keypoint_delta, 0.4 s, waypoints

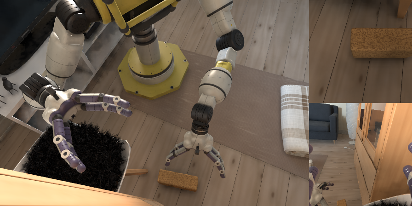R -255 570 208, 82 7 -57, -56 -12 -82, 202, tips 29 -117 235, 29 116 235, -29 116 235, -29 -116 235. L 54 1139 192, -15 77 -63, -98 0 22, 202, tips 29 147 212, 29 -148 215, -29 -148 215, -29 148 215. Camera 1307, -13 87 47, 99 15 0

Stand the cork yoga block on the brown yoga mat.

R500500500 L420509475500501501500498501i500499500m500499500r500501500
